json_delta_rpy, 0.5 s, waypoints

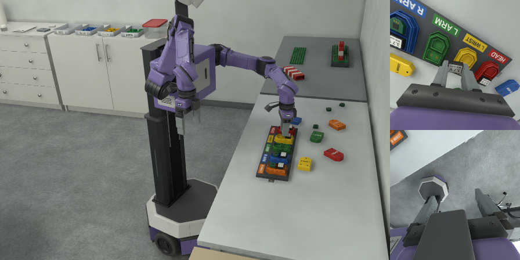R 373 -445 1069, 0 0 -100, 0 -100 0, 94. L 575 34 861, -2 1 -100, -54 84 2, 33. Base. Camera 1151 -1521 1778, -50 72 -48, 83 55 -5

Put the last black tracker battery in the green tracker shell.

{"right": {"position": {"x": -0.7, "y": 0.2, "z": 0.4}, "rotation": {"roll": 0.1, "pitch": 0.0, "yaw": 0.0}}, "left": {"position": {"x": 30.2, "y": -51.2, "z": -17.9}, "rotation": {"roll": -0.2, "pitch": -1.1, "yaw": -17.2}, "grip": 0.24}, "base": {"forward": -0.1, "left": 0.0, "turn_left": 0.0}}
